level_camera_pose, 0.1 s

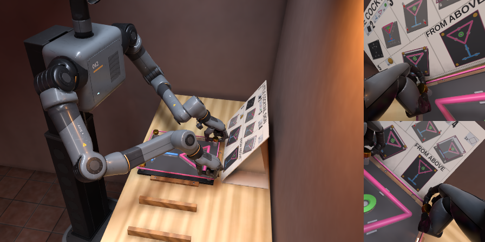R 120 970 956, -1 100 1, 100 1 -7, 7, tips 17 31 106, 26 65 108, 6 44 72, -13 40 64. L 165 970 1173, -1 100 1, -98 -1 -20, 8, tips 17 -28 107, 25 -62 107, 6 -44 71, -13 -41 63. Base. Camera 1006, 1 59 81, 100 -1 0
R530742489499600501600501493007t500500500i500500500m500500500r500500500 L541743543499600501402499480008t500500500i500500500m500500500r500500500 B500500500

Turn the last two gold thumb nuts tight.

R530742489500600501584500446000t502510497i499488496m500500497r500500497 L542743543499600500404499529000t502489496i499511496m500500497r500500497
